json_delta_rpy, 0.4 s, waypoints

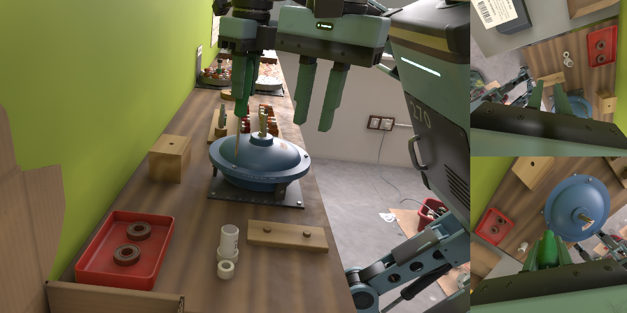R 489 54 230, 0 1 -100, -55 -83 -1, 27. L 399 268 258, 1 -1 -100, 87 -50 1, 22. Base. Camera 484 689 387, 1 -91 -42, -99 -5 9

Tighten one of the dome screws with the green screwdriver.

{"right": {"position": {"x": 0.1, "y": -2.0, "z": 8.0}, "rotation": {"roll": -0.1, "pitch": -0.3, "yaw": 50.3}, "grip": 0.00}, "left": {"position": {"x": -0.5, "y": 0.7, "z": -1.1}, "rotation": {"roll": -0.1, "pitch": 0.0, "yaw": 0.0}}, "base": {"forward": -0.8, "left": -0.4, "turn_left": 0.0}}
